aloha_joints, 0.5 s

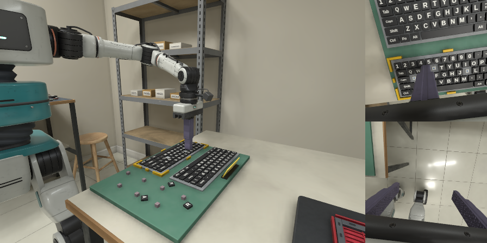R joints 107 39 -88 107 -74 98 -110, 413 -150 1018, 0 0 -100, 0 -100 0, 128. L joints 77 75 -95 93 86 -73 22, 421 465 784, 0 0 -100, 8 -100 0, 0. Torso joints 330. Base. Camera 831 -72 1049, -61 75 -24, 77 63 0
[1.347, 1.315, -1.659, 1.618, 1.498, -1.270, 0.392, 0.00, 1.861, 0.673, -1.532, 1.864, -1.288, 1.712, -1.926, 1.00, 0.330, 0.000, 0.000, 0.000]

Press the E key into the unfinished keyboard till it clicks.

[1.375, 1.324, -1.682, 1.639, 1.499, -1.273, 0.408, 0.00, 1.863, 0.673, -1.531, 1.864, -1.286, 1.714, -1.925, 1.00, 0.329, 0.000, 0.000, 0.000]
